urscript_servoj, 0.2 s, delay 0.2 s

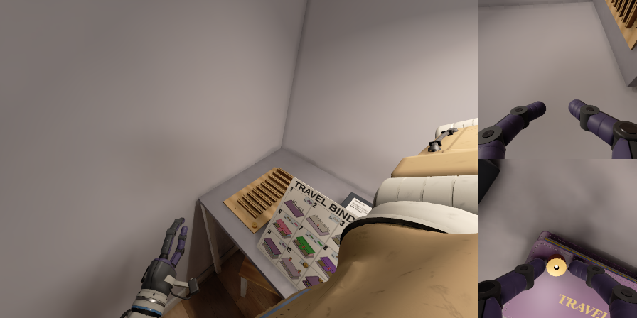R joints -40 91 -91 60 45 23 -107, -90 -726 65, -1 0 -100, -78 -63 0, 24, tips 0 -21 146, 0 20 146. L joints 31 14 -95 100 42 -17 26, 369 -108 229, 66 -75 0, 0 0 -100, 24, tips 0 20 146, 0 -20 146. Torso joints 700. Base. Head -40 39. Camera 77 -60 671, 59 -50 -63, -65 -76 0
servoj([-0.7009, 1.5797, -1.5917, 1.0398, 0.7938, 0.3963, -1.8744]) # right
rq_move(206) # right
set_thumb([0.000, -0.021, 0.146]) # right
set_index([0.000, 0.020, 0.146]) # right
servoj([0.5476, 0.2408, -1.6607, 1.7520, 0.7288, -0.2938, 0.4508]) # left
rq_move(207) # left
set_thumb([0.000, 0.020, 0.146]) # left
set_index([0.000, -0.020, 0.146]) # left
set_torso([0.700])
set_base([0.000, 0.000, 0.0000])
set_head([-0.7013, 0.6811])

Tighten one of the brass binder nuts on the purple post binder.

servoj([-0.7013, 1.5809, -1.5922, 1.0388, 0.7982, 0.3995, -1.8951]) # right
rq_move(226) # right
set_thumb([0.000, -0.015, 0.146]) # right
set_index([0.000, 0.015, 0.146]) # right
set_base([0.000, 0.000, 0.0001])
set_head([-0.6991, 0.6810])
